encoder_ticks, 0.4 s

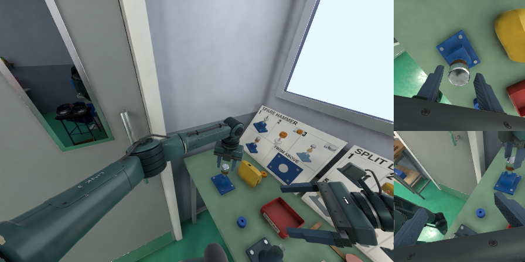R joints -11 43 22 135 -79 85 -37, 312 -204 243, 20 82 -54, 95 -29 -9, 110. L joints 76 -9 -80 48 71 -89 -138, 534 -74 131, 1 0 -100, -23 -97 0, 50. Torso joints 492. Base. Camera 118 10 589, 83 9 -55, 11 -99 0
1924,2537,2301,3582,1152,3017,1623,110,2911,1948,1143,2591,2854,1033,476,50,492,0,0,2048

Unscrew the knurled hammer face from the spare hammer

1923,2537,2301,3582,1152,3017,1622,110,2906,1946,1142,2584,2851,1038,478,22,492,0,0,2048
